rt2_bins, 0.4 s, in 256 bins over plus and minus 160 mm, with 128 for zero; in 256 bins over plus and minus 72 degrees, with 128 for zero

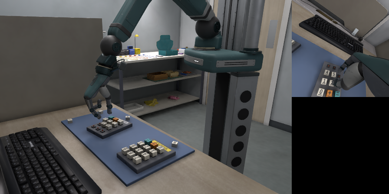R 577 268 76, -30 2 -95, 93 22 -29, 13, tips 15 27 125, 16 66 126, 6 43 74. Camera 586 1008 365, -21 -93 -30, -98 22 0

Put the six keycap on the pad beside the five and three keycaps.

0 105 108 130 110 160 62 220 128 128 128 128 128 128 128 128 128
